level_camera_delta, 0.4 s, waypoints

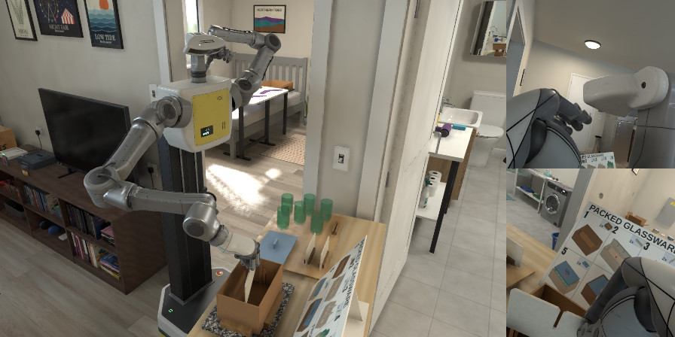R -5 725 873, 19 97 18, 96 -14 -25, 0, tips 17 43 134, 18 55 136, 7 48 68, -11 47 60. L -173 225 1612, -22 48 -85, -75 47 46, 104, tips 9 10 133, 25 -112 135, 6 -113 135, -11 -113 131. Camera 904, 0 41 91, 100 0 0

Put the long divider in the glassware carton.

R499506501500524500500t505531485i506469484m500500500r500500500 L500500500t500500500m500500500
